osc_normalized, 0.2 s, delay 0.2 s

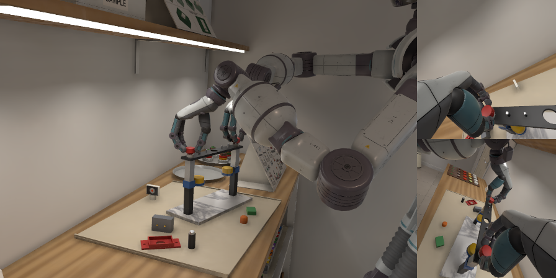R 618 77 1063, -1 0 -100, 52 86 0, 22, tips 21 36 152, 34 78 154, 8 80 154. L 707 321 1062, 0 2 -100, -99 -15 0, 23, tips 22 -37 153, 33 -81 154, 9 -79 154. Base. Camera 304 1468 1327, 28 -94 -19, -95 -30 5

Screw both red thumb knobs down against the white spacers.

[0.000, 0.002, -0.009, -0.005, -0.003, -0.474, 0.87, 0.000, 0.000, 0.000, 0.000, 0.000, 0.000, 0.000, 0.000, 0.000, 0.000, 0.000, -0.004, 0.000, 0.004, -0.467, 0.87, 0.000, 0.000, 0.000, 0.000, 0.000, 0.000, 0.000, 0.000, 0.000, 0.000, 0.000, 0.000]
